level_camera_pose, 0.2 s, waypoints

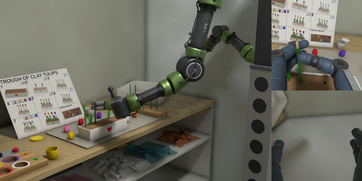R 353 248 2222, -60 12 79, -8 -99 9, 126, tips 0 -75 146, 12 74 147, -12 74 147. L -183 463 1656, -74 17 65, 66 -2 75, 0, tips 0 -22 122, 12 -24 148, -12 -26 148. Base. Camera 611, 0 23 97, 100 0 0
R588562805440512579492401509126t500500500i500500500m500500500 L454616664426517565566498575000t500500500i500500500m500500500 B500500500

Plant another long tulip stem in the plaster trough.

Lt500505505i500492501m500492501
